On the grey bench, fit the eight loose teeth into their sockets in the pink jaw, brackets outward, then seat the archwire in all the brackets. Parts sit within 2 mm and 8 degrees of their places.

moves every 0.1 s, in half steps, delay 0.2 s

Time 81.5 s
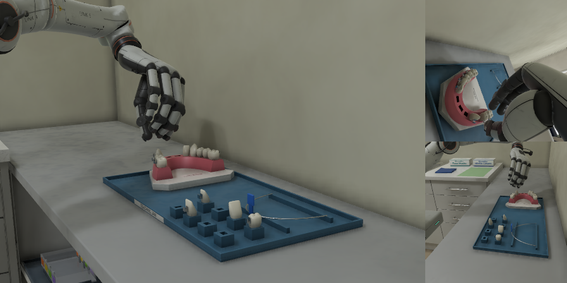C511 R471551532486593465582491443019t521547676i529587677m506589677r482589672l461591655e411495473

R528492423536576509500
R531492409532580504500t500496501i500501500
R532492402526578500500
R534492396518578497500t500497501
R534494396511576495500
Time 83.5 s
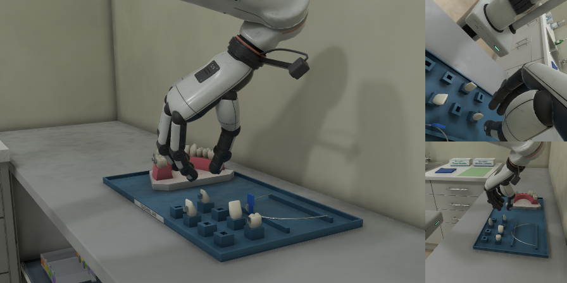C511 R495558475498594535404508474021t521545676i530588678m506588677r482589672l461591655e432476427

hold
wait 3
R498500501
hold
hold
hold
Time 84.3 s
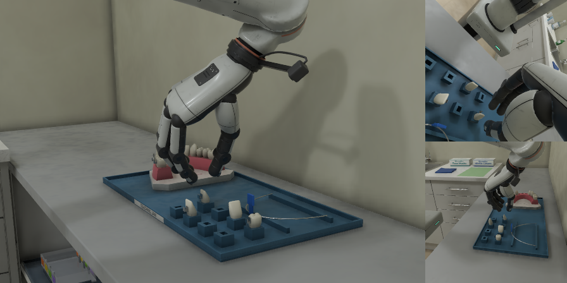C511 R495558475498594535404508473021t521545676i530588678m506588677r482589672l461591655e432475427

R498504496501500502500
R498510496
R497518499
R497522499
R497524499
R499520498
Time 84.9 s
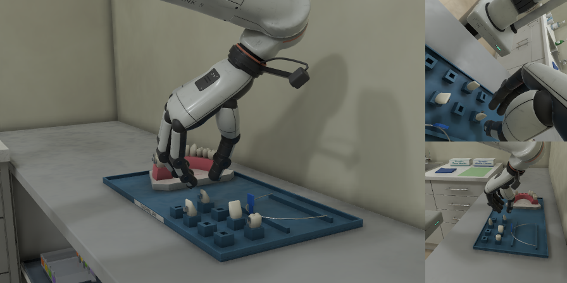C511 R494561475497594535404508473021t521545676i530588678m506588677r482589672l461591655e433476428

R499514498
R499508498
R499504498
Rt500502500i500499500m500498500r500498500l500498500
R497500497i500501500m500501500
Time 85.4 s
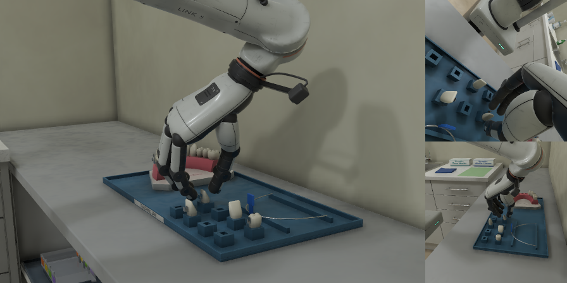C511 R494566475498594535404508473021t521545676i530588678m506588677r482589672l461591655e434477428

Rt500504499i500499500m500499500r500496500l500496500
R495498498t500502500i500497500m500497500
hold
Rt500502500i500497500m500496500r500495500l500495500
Rt500503500i500497500m500496500
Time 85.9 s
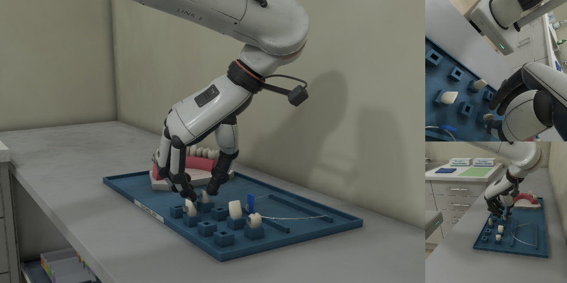C511 R494566475498594535404508473016t522549676i530587678m506586678r482585672l461587655e434477428

Rt500504500i500497500m500496500r500495500l500495500
Ri500496500m500496500r500495500l500495500
Rt500498500i500501500m500496500r500495500l500495500
Rm500496500r500496500l500496500
Rm500496500
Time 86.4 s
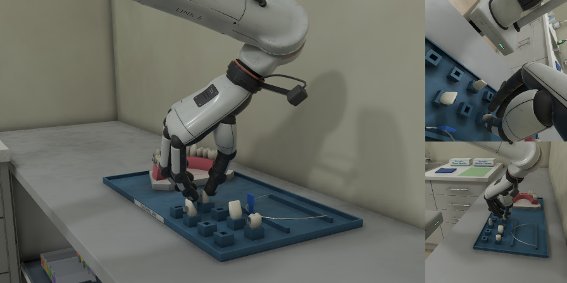C511 R494566475498594535404508473008t521551677i530583678m506579678r482577673l461580655e434477428

Rt500502500m500501500r500501500l500501500
Rt500506499i500497500m500501500
Rt500502500i500498500m500498500r500499500l500499500
Ri501500500m500501500r499500500l500501500
Rt500504499i500498499m500500499l500501500
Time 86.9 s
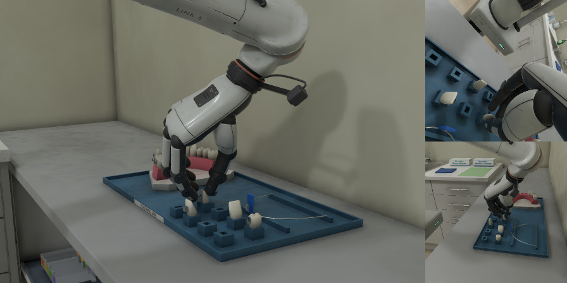C511 R494566475498594535404508473007t521552676i530584678m506577678r482576673l461578655e434477428

Rt501505499r500501500
R499496498t501505499m500499500r501500500
R499490498i500497499l500499500
R497486499
R497482499
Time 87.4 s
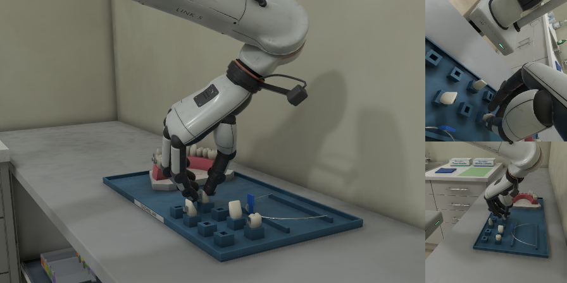C511 R494566475498594535404508473006t521553676i530584678m506576677r482576673l461579655e433476428

R497478499
R499472498
R499470498
R500472500
R500476500
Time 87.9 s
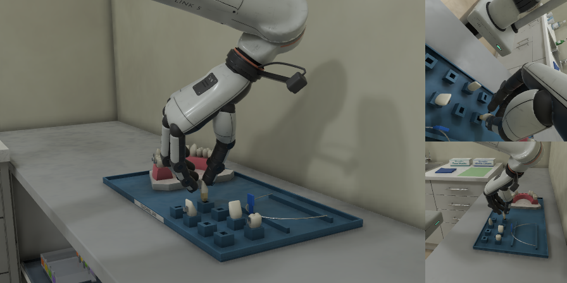C511 R494560475498594535404508473005t521553676i530584678m506576677r483575673l461578655e432475427

R497484499
hold
hold
hold
R499486498500496500500
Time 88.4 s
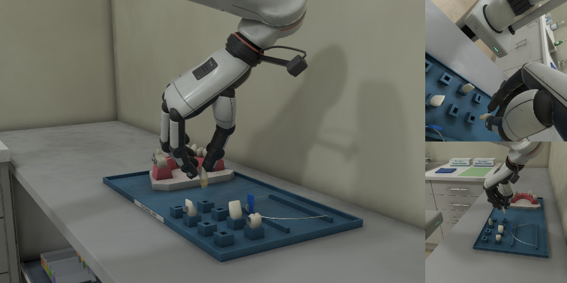C511 R494556475498594535404508473005t521553676i530584678m506576677r483575673l461578655e432475427

R499472498499490498500
R498464501500476494500
R497466503500460489500
R498478505501442487500
R499492507501432487500
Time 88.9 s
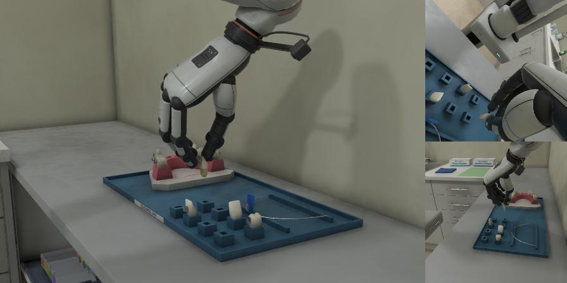C511 R494550475496594535409511460005t521553676i530584678m506576677r483575673l461578655e431475428

R498498512502428488500
R497498514502428488500
R496498517504426490500
R495496519505426491500
R492496523505428491500
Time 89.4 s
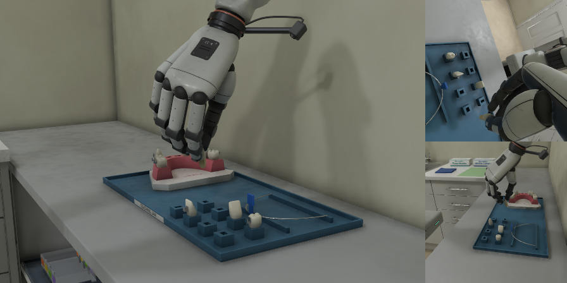C511 R493548478483594531459522411005t521553676i530584678m506576677r483575673l461578655e426474435

R491498530508426492500
R490498533508426494500
R490498537507426495500
R487496542507428497500
R486496545506430498500
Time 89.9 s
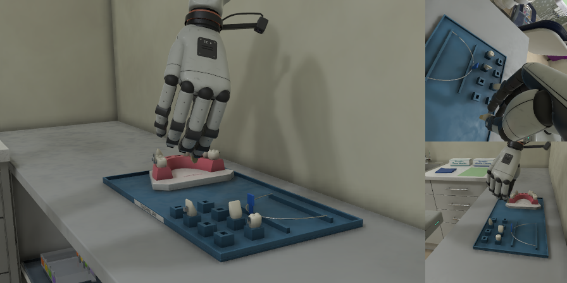C511 R490548486468593519527528408005t521553676i530584678m506576677r483575673l461578655e418470437

R485498547506428498500
R482498551506428500500
R481498553506428500500
R480498556506428500500
R478496557504428500500
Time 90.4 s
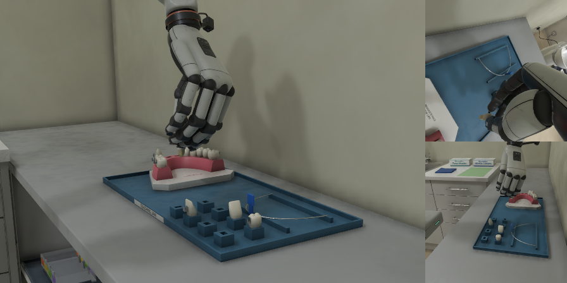C511 R486548499461592498579532447005t521553676i530584678m506576677r483575673l461578655e412468438

R477496558504428498500
R477498558504426498500
R475498558504426498500
R476498556504428498500
R474498552504428498500
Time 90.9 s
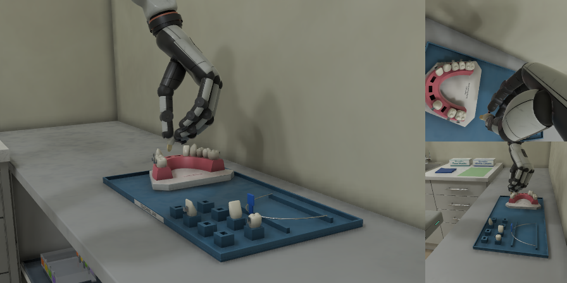C511 R481547514471592473594533511005t521553676i530584678m506576677r483575673l461578655e408468441

R475498549504428498500
R476498547506428498500
R477498542507428495500
R476498536507428495500
R476498532507428495500t502504499i499496499r500499500
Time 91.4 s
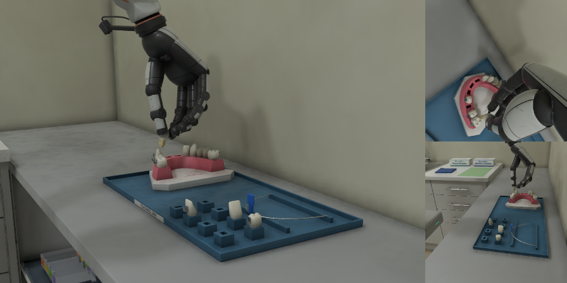C511 R477548526493592461570532564005t521553676i530584678m506576677r483575673l461578655e405467441

R480500530507428497500
R483498522507428497500
R487498516510430498500
R489498511510432498500
R492498506510434498500
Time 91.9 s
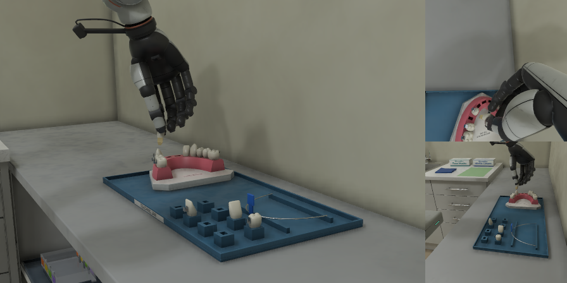C511 R473548536525593472506527596005t522553676i529583678m506576677r483574673l461578655e402465437

R493498503511436500500
R496500500512438502500
R497502497512438503500
R500500496512438503500
R500500496511444506500
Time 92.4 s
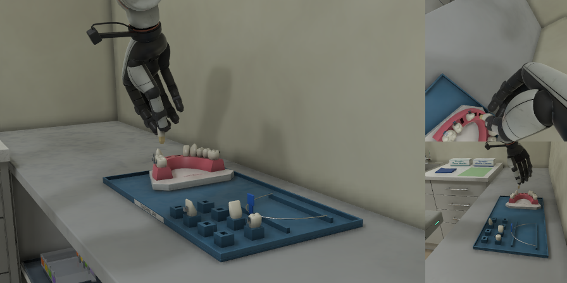C511 R472548538536593497454520587005t522553676i529583678m506576677r483574673l461578655e404464435

R502500495509458507500
R502506495506474504500
R500516496503488503500
R498524496
R501522497499500503500
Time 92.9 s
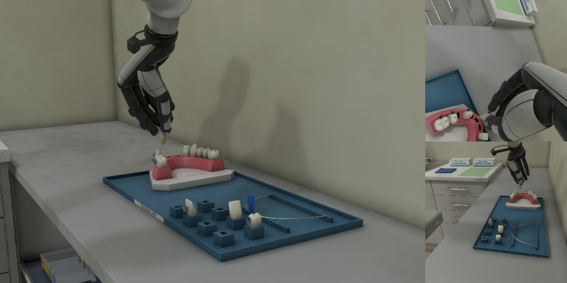C511 R472549539531593520423512562005t522553676i529583678m506576677r483574673l461578655e410467436

R499514498
R498506496500500500500
R498498496
Rt500504499m500499500
hold
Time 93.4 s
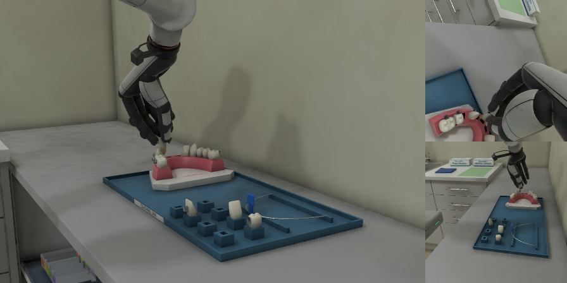C511 R472554539530593520422512562005t522553676i529583678m506576677r483574673l461578655e412468437

hold
hold
hold
R500496496
hold
hold
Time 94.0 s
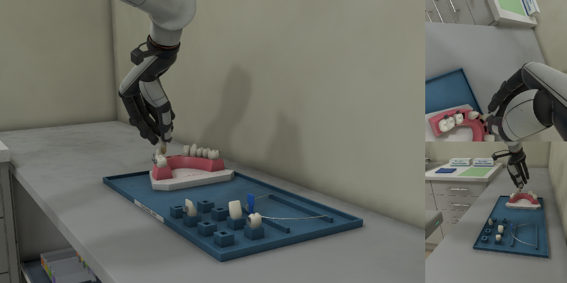C511 R472554539530594520422512562004t522553676i529583678m506575677r483574673l461578655e412468437

hold
R497500497
R497502497497498499500
R497504497
R497508497
R498508496
R498508496
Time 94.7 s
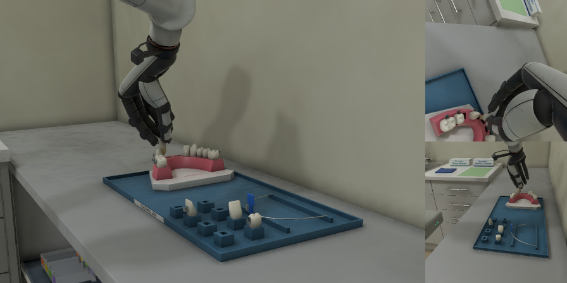C511 R471555539530594519422513561004t522553676i529583678m506575677r483574673l461578655e412468438

R498510496
R498510496
R499508498
R499508498
R499508498
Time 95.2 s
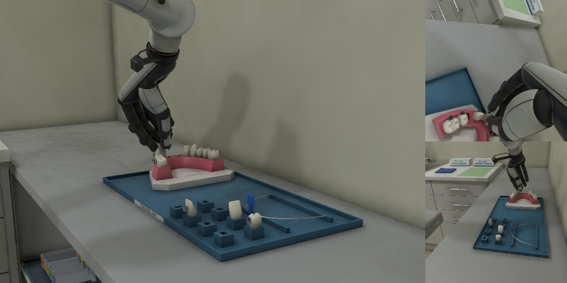C511 R471558539530594518422513561004t522553676i529583678m506575677r483574673l461578655e412468438

R498506496
R498504496
R498502496
hold
R499500498
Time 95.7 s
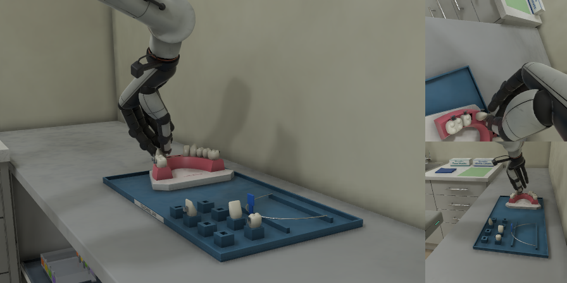C511 R471560539530594519422513561004t521553676i529583678m506575677r483574673l461578655e412468438

hold
hold
Rt500503499i500497499
Rt500501500i500499500
Rt500499500i500501500
Rt500499500m500502500r500502500l500502500
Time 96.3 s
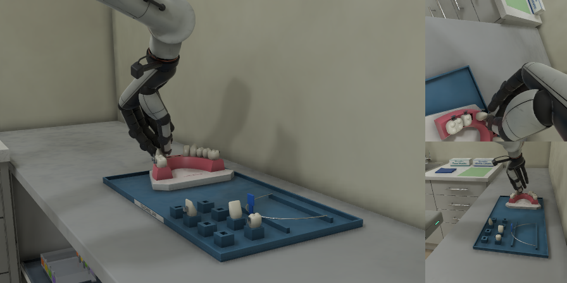C511 R471560539530594519422513561004t521553676i529583678m506575677r483574673l461578655e412468439

Rt500498500i500502500m500503500r500503500l500503500
Rt500498500i500503500m500503500r500503500l500503500
Rt501495500i500505500m500506500r500506500l500506500
Ri500503500m500508500r500510500l500509500
Rt500497500i501500500m500507501l500508500
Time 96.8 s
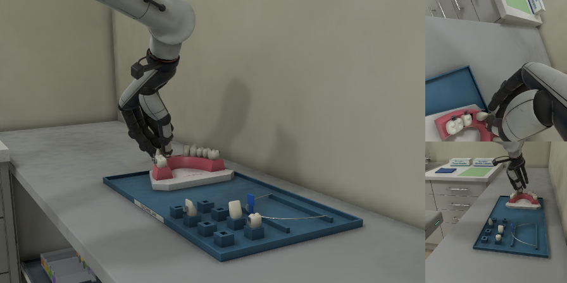C511 R471561539530594519422513561010t521550677i529586678m506578677r483577672l461580655e412469439

Ri500498500
Rt500498500i500499500m500503500r500503500l500503500
R500496496i500501500
R500494496i500501500m500502500
R499484498
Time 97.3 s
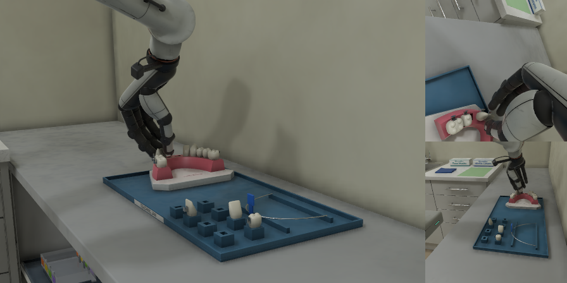C511 R471561539530594519422513561020t521546676i530587678m506587678r483588672l461591655e412469439

R499472498
R498456496
R501448493
R506462478500504500500
R516484461502510499500
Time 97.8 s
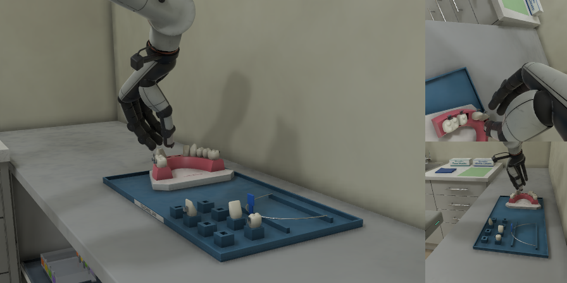C511 R471554539530594519422513561022t521545676i530588678m506588678r483589672l461591655e411467437

R526496437504514498500
R534498412506518500500
R541496396506520500500
R548498387504522498500
R548498387503522497500
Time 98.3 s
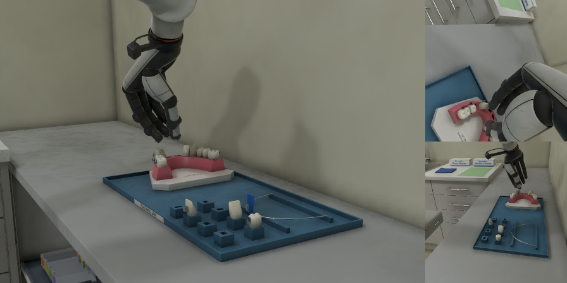C511 R478550523533593519430511570022t521545676i530588678m506588678r483589672l461592655e406462425

R549498384503522497500
R546498387503520497500
R548500387503522497500
R548500387503522497500
R548500387503522497500
